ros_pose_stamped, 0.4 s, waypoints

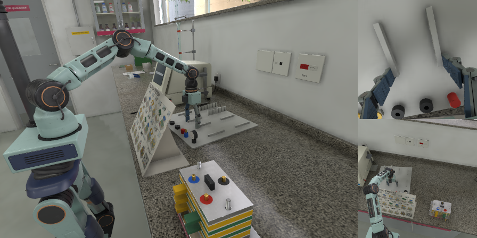R 632 153 24, -1 0 -100, 16 -99 0, 95. Base. Camera 268 -787 498, 27 87 -41, 95 -32 -7
pose: {position: {x: 0.6317, y: 0.1530, z: 0.0242}, orientation: {x: -0.997, y: -0.078, z: 0.005, w: 0.002}}
gripper: {position: 0.0954}
base: {forward: 0.0000, left: 0.0000, turn_left: 0.000}

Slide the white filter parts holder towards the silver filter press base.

pose: {position: {x: 0.6699, y: 0.1550, z: 0.0279}, orientation: {x: -0.997, y: -0.079, z: 0.004, w: 0.002}}
gripper: {position: 0.0845}
